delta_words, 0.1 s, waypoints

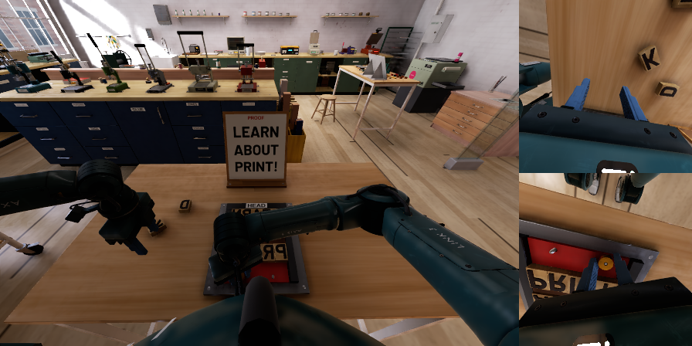R -51 499 173, 1 100 0, -89 0 -46, 29. L -294 425 237, 0 100 0, -2 0 100, 55. Base. Head 0 40. Camera 533, 0 64 77, 100 0 0

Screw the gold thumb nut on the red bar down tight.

R up 1 ccw 29 L right 0 B500500500 E498500
